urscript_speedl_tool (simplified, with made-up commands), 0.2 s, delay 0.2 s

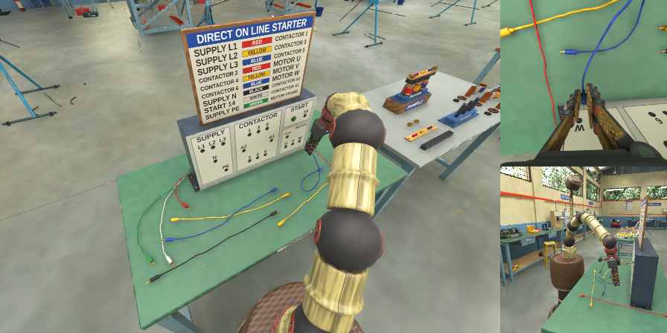R 300 706 792, -14 98 13, -87 -6 -49, 12. Base. Head -25 46. Camera 803, 0 72 69, 100 0 0

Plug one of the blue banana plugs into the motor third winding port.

speedl(in_tool([-0.045, -0.003, 0.014, 0.00, 0.00, 0.00]), a=5)
rq_move(243)
set_base([0.000, 0.000, 0.00])
set_head([0.00, 0.00])
